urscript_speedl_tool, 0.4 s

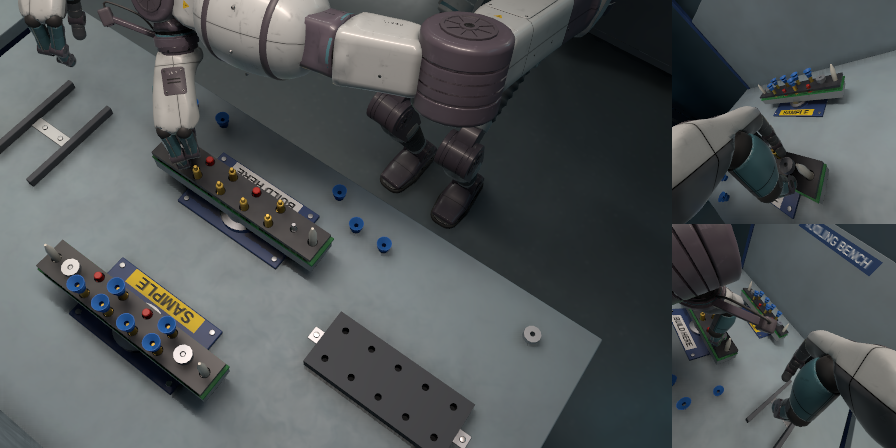R -407 849 749, 0 100 0, -14 0 -99, 19, tips 21 31 153, 23 85 154, 8 55 93. L -233 946 621, 0 100 -2, -14 2 99, 21, tips 22 -30 153, 22 -87 155, 9 -55 87. Base. Camera 1058, 2 89 45, 100 -2 0

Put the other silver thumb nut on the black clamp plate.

speedl(in_tool([0.000, 0.000, 0.000, 0.00, 0.00, 0.00]), a=5) # right
rq_move(213) # right
set_thumb([0.000, 0.000, 0.000]) # right
set_index([0.000, 0.000, 0.000]) # right
set_middle([0.000, 0.000, 0.000]) # right
speedl(in_tool([-0.072, -0.051, -0.095, 0.00, 0.00, 0.15]), a=5) # left
rq_move(204) # left
set_thumb([-0.001, 0.008, 0.000]) # left
set_index([0.000, -0.004, -0.001]) # left
set_middle([0.000, 0.000, 0.006]) # left
set_base([0.000, 0.000, 0.000])
